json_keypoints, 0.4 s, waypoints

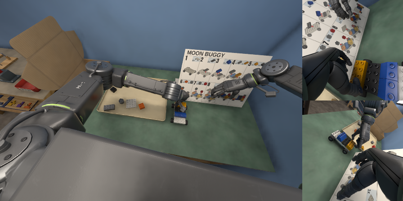R 489 -283 129, 0 0 -100, -11 99 0, 80, tips 13 -7 104, 18 85 106, 3 85 106, -11 86 102, -23 83 88. L 446 -87 61, 1 -2 -100, -75 66 -2, 21, tips 14 -16 91, 14 -62 92, 5 -37 59, -8 -35 51, -19 -34 47. Camera 120 14 576, 50 12 -86, 23 -97 0
{"right": {"points": [489.1, -282.4, 249.2, 494.8, -332.4, 129.4, 483.5, -233.3, 129.1], "thumb": [13.1, -7.1, 104.3], "index": [17.7, 85.3, 105.5], "middle": [3.2, 85.3, 105.7], "ring": [-10.7, 85.8, 102.2], "little": [-22.8, 83.1, 88.3]}, "left": {"points": [445.0, -85.3, 180.8, 430.5, -73.7, 60.5, 461.3, -100.5, 61.1], "thumb": [13.6, -16.2, 90.7], "index": [14.1, -62.2, 91.6], "middle": [5.4, -37.1, 59.5], "ring": [-8.0, -35.4, 51.1], "little": [-18.6, -34.1, 46.8]}}

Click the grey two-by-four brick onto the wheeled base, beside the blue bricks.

{"right": {"points": [489.1, -281.9, 249.2, 494.8, -332.2, 129.4, 483.5, -232.8, 128.9], "thumb": [13.1, -7.3, 104.6], "index": [17.7, 86.0, 105.5], "middle": [3.2, 85.5, 105.7], "ring": [-10.7, 86.0, 102.2], "little": [-23.1, 84.7, 87.2]}, "left": {"points": [448.9, 56.6, 193.1, 433.2, 67.5, 72.9, 466.5, 44.1, 73.3], "thumb": [13.6, -16.0, 90.8], "index": [14.2, -61.8, 91.6], "middle": [5.4, -37.0, 61.9], "ring": [-8.0, -33.9, 55.4], "little": [-17.4, -33.2, 50.4]}}
